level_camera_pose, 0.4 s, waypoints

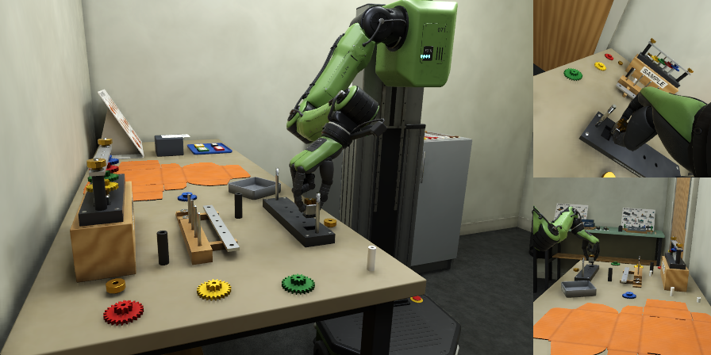R 90 246 752, -1 100 -2, -93 -2 -35, 8, tips 16 32 124, 16 66 125, 6 45 63, -10 43 55. Base. Camera 312, 0 24 97, 100 0 0
R523562438499600498407498465008t500500500i500500500m500500500r500500500 B500500500

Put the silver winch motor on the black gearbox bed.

R523562438499600498407498464000t501513496i502487496 B507500501
